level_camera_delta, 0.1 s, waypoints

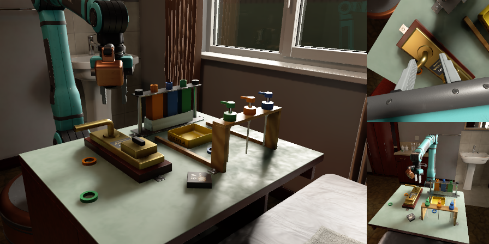R -195 238 882, 0 100 1, 99 0 12, 44. Camera 386, 0 33 95, 100 -1 0

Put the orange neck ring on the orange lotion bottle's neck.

R487506473499485500502
